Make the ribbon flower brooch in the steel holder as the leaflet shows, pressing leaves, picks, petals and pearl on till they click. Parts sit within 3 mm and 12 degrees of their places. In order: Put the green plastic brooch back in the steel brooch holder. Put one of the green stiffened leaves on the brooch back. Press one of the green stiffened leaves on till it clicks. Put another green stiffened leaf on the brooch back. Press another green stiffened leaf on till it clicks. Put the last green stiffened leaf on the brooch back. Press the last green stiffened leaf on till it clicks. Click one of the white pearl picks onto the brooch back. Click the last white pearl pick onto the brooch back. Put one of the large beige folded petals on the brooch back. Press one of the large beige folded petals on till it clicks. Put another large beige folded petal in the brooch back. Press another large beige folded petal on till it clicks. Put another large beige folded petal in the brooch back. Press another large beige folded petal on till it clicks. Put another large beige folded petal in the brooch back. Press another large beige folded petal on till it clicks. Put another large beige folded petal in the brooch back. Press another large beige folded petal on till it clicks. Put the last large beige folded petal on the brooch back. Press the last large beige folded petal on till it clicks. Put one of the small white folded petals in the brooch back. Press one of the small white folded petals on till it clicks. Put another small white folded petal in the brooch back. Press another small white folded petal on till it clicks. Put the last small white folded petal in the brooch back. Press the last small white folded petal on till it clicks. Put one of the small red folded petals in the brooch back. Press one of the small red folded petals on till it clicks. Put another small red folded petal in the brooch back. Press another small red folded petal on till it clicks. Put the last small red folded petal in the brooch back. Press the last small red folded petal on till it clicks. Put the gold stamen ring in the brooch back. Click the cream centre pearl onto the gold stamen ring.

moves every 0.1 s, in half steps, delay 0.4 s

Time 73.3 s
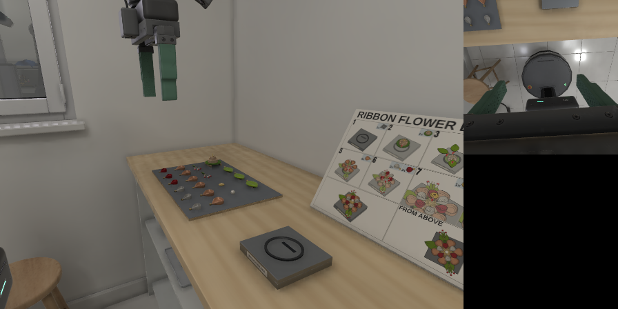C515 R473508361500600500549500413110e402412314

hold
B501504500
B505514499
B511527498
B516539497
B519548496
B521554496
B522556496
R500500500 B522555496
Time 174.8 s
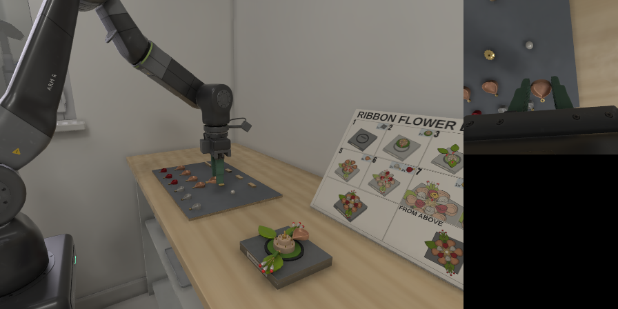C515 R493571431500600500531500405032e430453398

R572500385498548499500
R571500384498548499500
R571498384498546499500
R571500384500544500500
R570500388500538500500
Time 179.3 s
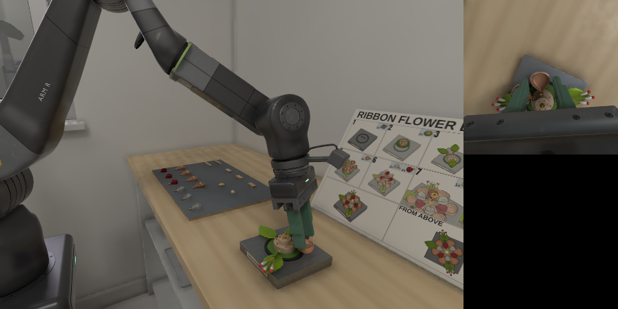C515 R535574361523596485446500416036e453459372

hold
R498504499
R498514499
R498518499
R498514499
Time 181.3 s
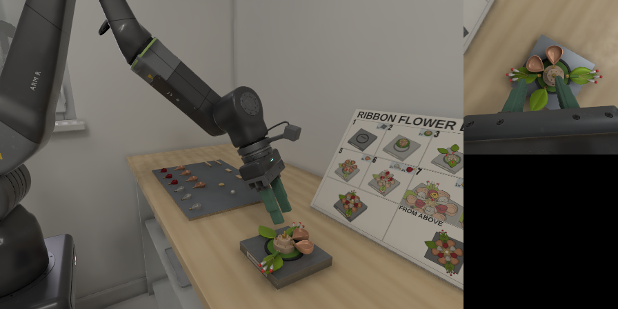C515 R526569376538591482457500409043e440452377

R427500620503452520500
R427500620500452521500
R427500620498452520500
R428500618498452520500
R428500615496454519500
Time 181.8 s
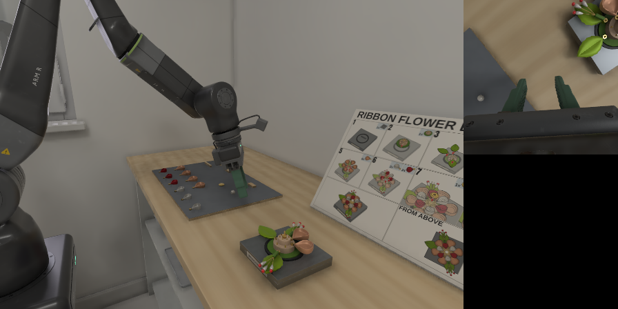C515 R507569409526597499498500400043e430449386

R428502615495458518500
R432506611496462516500
R444526590496472511500
R458544566496482507500
R478546536500490504500
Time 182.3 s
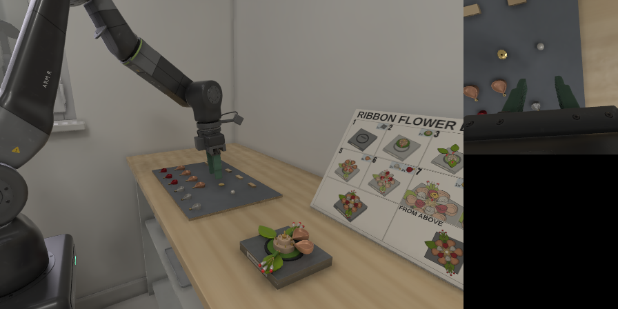C515 R488569441508600503541499409043e425451397

R493536512
R501518498
R499504497
R499500497500500500500
hold
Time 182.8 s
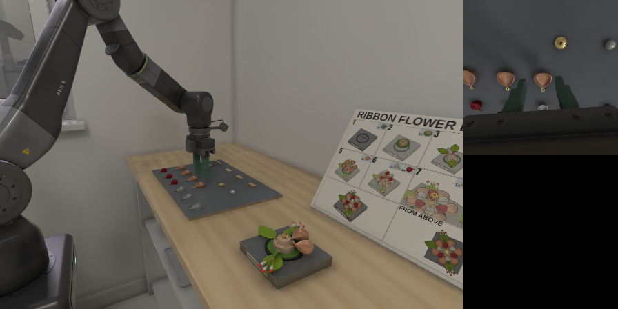C515 R476578459500600500557500418043e425458412

hold
hold
R500498496
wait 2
R499498497
hold
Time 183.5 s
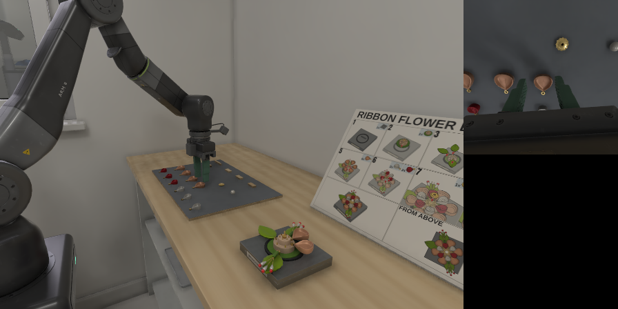C515 R477580459500600500557500418043e426459413

hold
R500512496500510500500
R501524494500516500500
R500524496500512500500
R499516497
R499508497
R499504497
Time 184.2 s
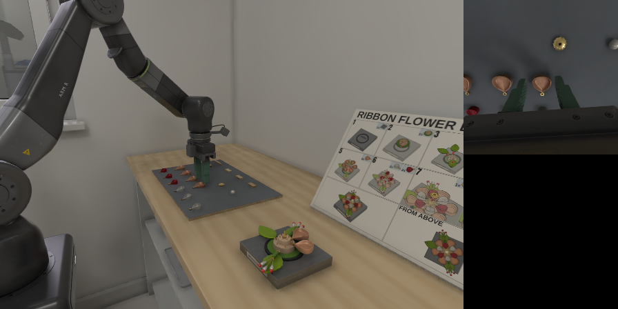C515 R477582459500600500553500416043e426459413

hold
hold
R500498500500500500497
hold
hold
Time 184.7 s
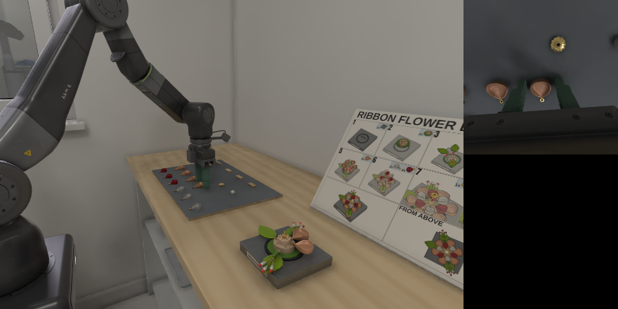C515 R477585458500600500551500414043e428461415

hold
R499498497501500498497
hold
R499498497500500500497
hold
R498498499500500500497
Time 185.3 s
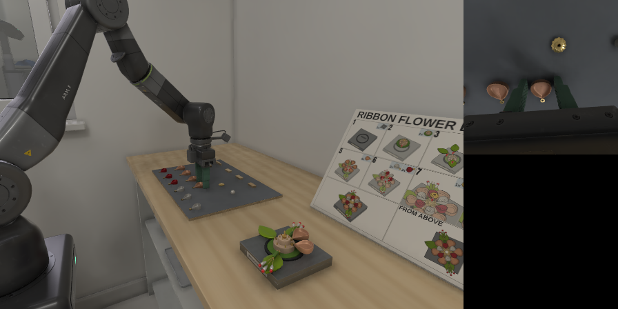C515 R477585459500600500551500414040e428461415

hold
R499498497500500500497
hold
hold
R498492499
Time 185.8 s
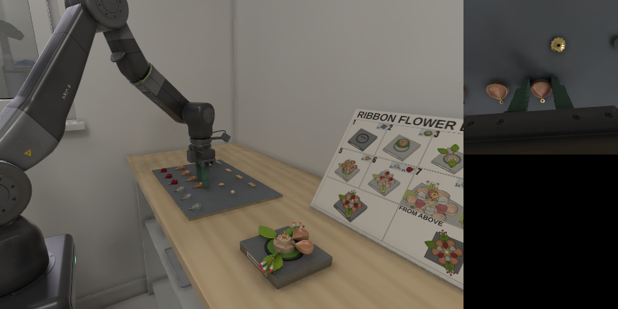C515 R477585458500600500551500414032e428461415

R498484499
R499474497
R499470497
R499478497
hold
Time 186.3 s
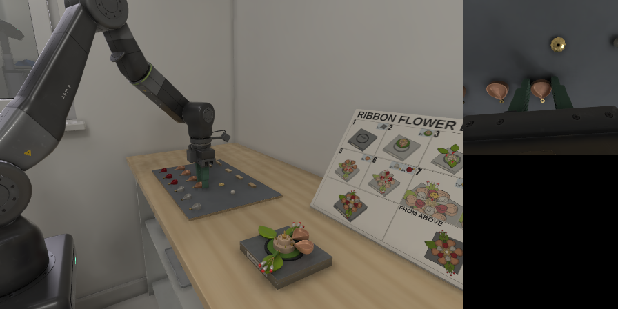C515 R477585458500600500551500414032e427461415

hold
hold
R510474483500496500500
R523450460502490501500
R543444428502482501500
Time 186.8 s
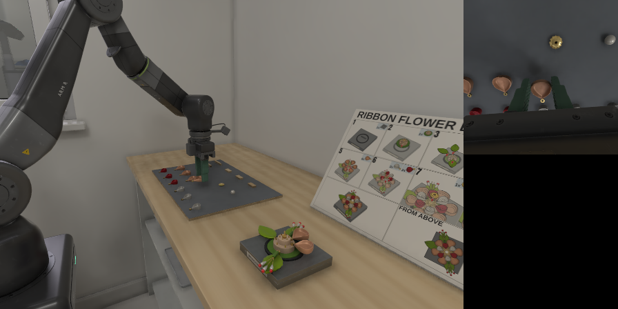C515 R477580458500600500551500414032e426458413

R560456403500474500500
R569476390500464500500
R571490386500458500500
R571498386498454499500
R569500387499452497500
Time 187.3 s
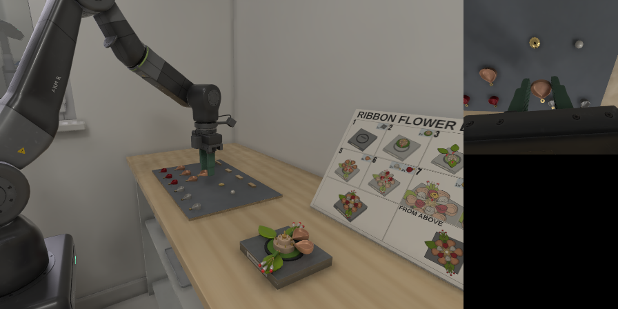C515 R482572450500600501557501418032e426455405

R569500387499452497500
R571498386498454499500
R571498386498454499500
R570500388498456499500
R568500392498464499500
